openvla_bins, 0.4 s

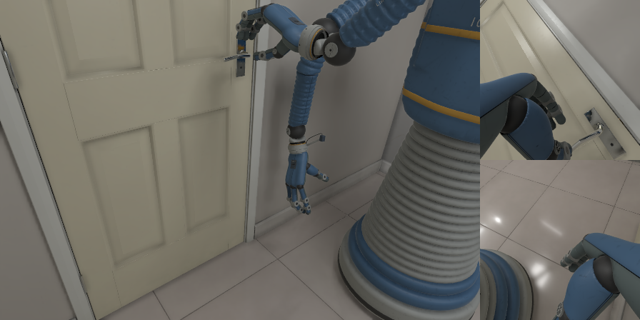R 349 157 1437, 60 65 47, -57 76 -32, 154, tips 26 -17 196, 37 167 198, 7 168 200, -22 168 194. L 50 -374 1007, -62 17 77, 34 94 7, 42, tips 26 -41 198, 37 -109 200, 7 -109 199, -22 -110 194. Camera 1265, 3 -86 -51

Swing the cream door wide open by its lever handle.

134 134 138 127 129 130 255 128 128 128 128 128 128 128 128 128 128 128 128 127 124 136 129 131 134 71 128 128 128 128 128 128 128 128 128 128 128 128
